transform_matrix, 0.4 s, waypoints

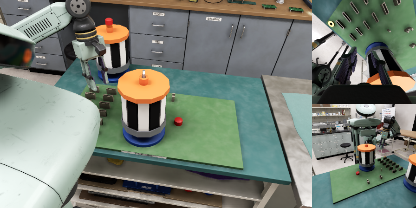R 544 18 212, -10 -17 -98, 85 -53 0, 40. Base. Camera -50 -342 693, 73 19 -65, 28 -96 3
matrix: 0.525 0.845 -0.100 0.544 0.829 -0.534 -0.167 0.018 -0.195 0.005 -0.981 0.212; gripper: 0.040
base: 0.000 0.000 0.000

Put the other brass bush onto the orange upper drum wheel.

matrix: 0.887 0.453 -0.096 0.517 0.450 -0.892 -0.046 0.087 -0.106 -0.003 -0.994 0.139
